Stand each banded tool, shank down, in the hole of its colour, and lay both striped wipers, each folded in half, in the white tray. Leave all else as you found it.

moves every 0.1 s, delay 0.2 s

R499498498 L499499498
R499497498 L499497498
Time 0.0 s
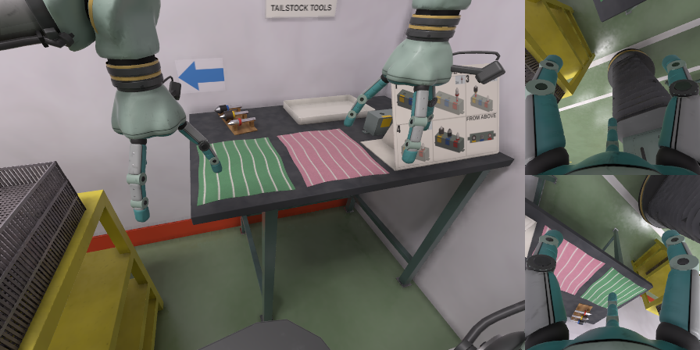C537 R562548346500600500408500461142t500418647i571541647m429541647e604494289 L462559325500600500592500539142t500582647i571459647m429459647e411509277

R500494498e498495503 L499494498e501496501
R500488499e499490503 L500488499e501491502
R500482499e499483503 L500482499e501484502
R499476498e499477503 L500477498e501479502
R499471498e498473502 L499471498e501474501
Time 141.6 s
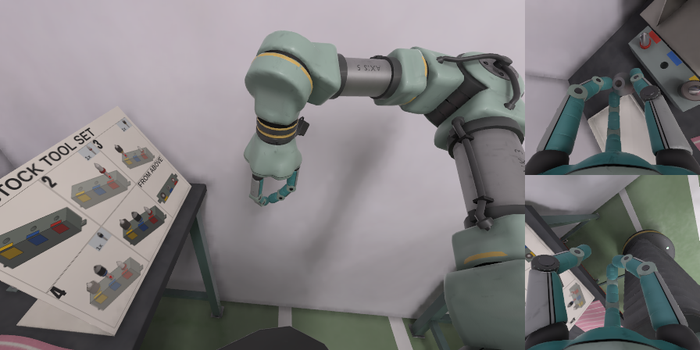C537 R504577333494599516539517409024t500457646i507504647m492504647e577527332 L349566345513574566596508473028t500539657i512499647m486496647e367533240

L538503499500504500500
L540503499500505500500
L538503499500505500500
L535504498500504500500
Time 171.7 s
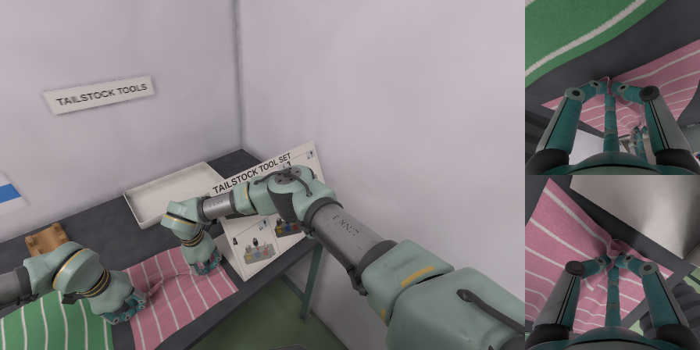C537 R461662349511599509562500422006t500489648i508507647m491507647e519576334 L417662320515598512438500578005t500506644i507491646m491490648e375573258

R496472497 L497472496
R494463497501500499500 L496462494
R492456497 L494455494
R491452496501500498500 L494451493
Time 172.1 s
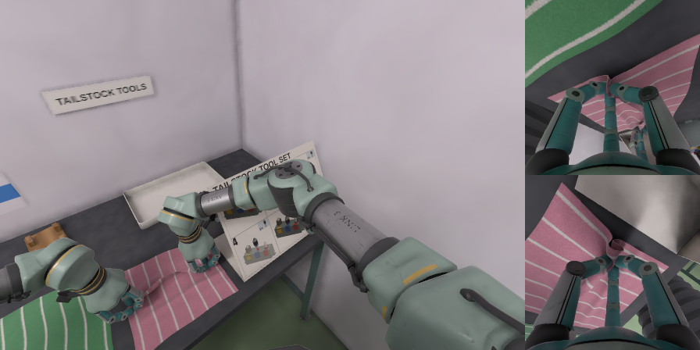C537 R460656349511599509562500422005t500490647i508507647m491507647e519573334 L416656319515598512438500578004t500504643i507489647m491490648e374571257

R490450496 L494449493
R490449497501500498500 L494449493
R490449496 L494448493
R490450499501500499500 L493450495
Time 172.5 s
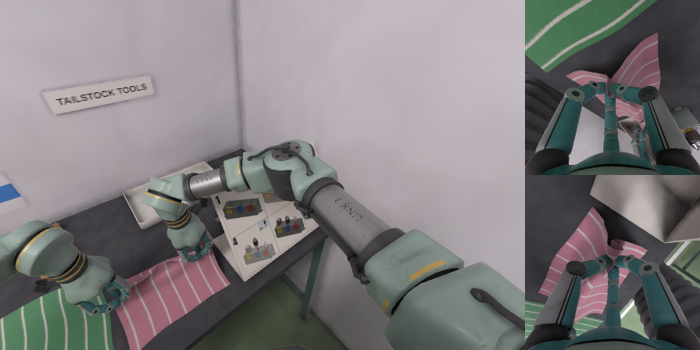C537 R456641348513599510562500422005t500490647i508507647m491507647e516563335 L414641317515598512438500578004t500504643i507489647m491490648e370562253

R487456508501500499500 L490455505
R484464520 L486464517
R483477530 L484476530
R483488537 L484488536
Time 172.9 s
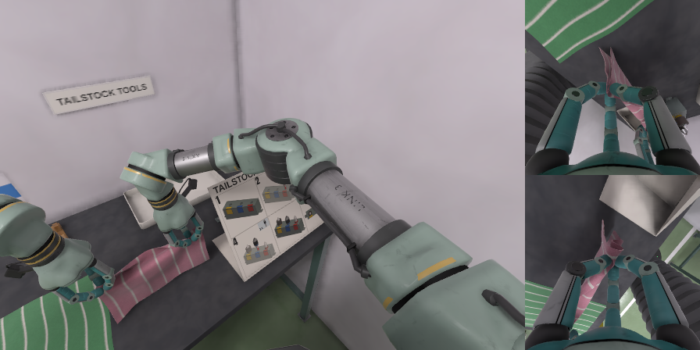C537 R452625349514598511562500422005t500490647i508507647m491507647e513552334 L411625317515598512438500578004t500504643i507489647m491490648e368553249

R487496533 L486496534
R490499526 L490498526
R496499515 L495498515
R499498506
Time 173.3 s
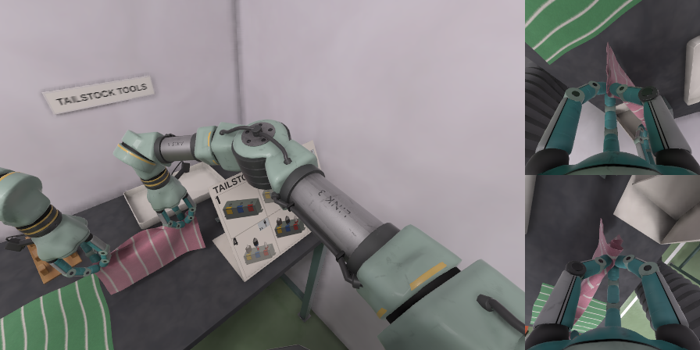C537 R446621360515598511562499422005t500490647i508507647m491507647e504550328 L405621328516598512438501578004t500504643i507489647m491490648e372550254

hold
hold
R503499498501500500500
R502499499
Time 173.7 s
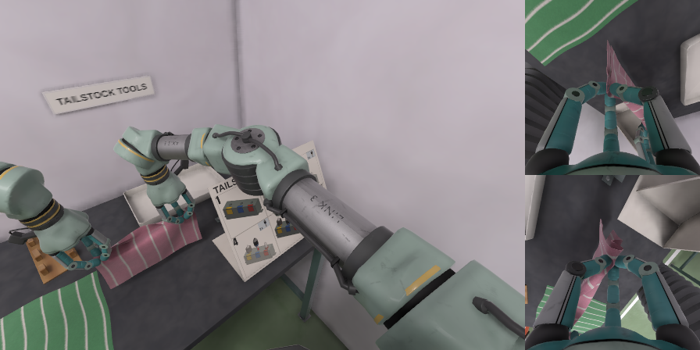C537 R445621363515598511562500422005t500490647i508507647m491507647e500552326 L404621330515598512438500578004t500504643i507489647m491490648e373550257

hold
L501499499
hold
R503498498 L501499499
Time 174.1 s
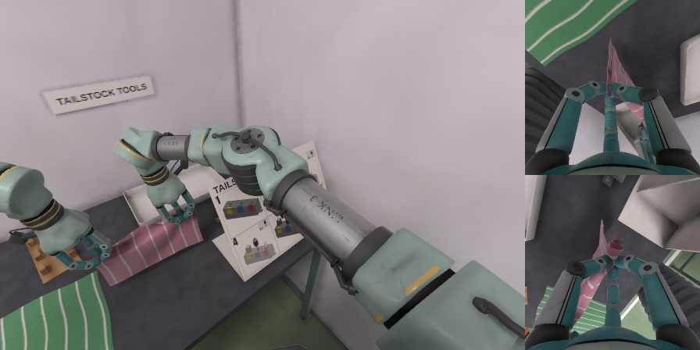C537 R445621363515598512562500422005t500490647i508507647m491507647e500552326 L404621331515598512438500578004t500504643i507489647m491490648e373550257

L501499499
hold
hold
hold
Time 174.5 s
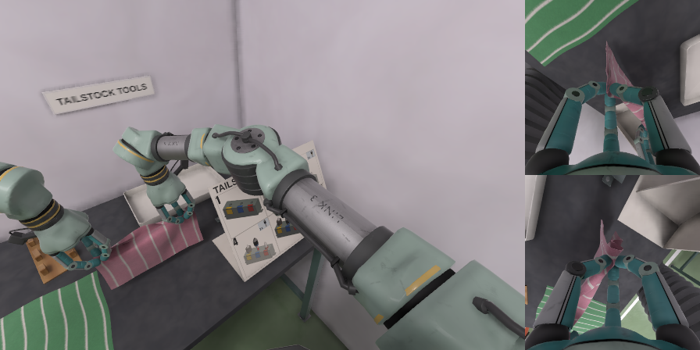C537 R445621363515598512562500422005t500490647i508507647m491507647e500552326 L404621331515598512438500578004t500504643i507489647m491490648e373550257

hold
hold
hold
hold
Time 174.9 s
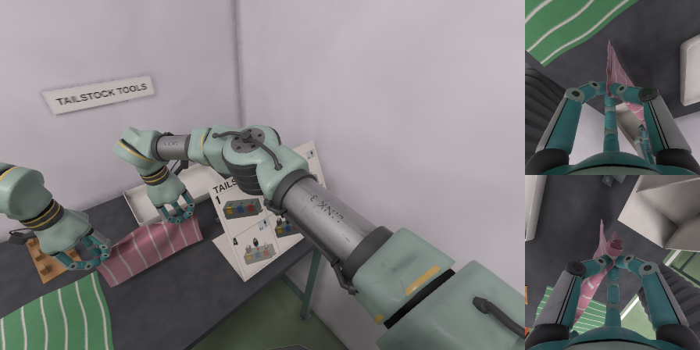C537 R445621363515598512562500422005t500490647i508507647m491507647e500551326 L404621331515598512438500578004t500504643i507489647m491490648e373550257

hold
hold
hold
hold
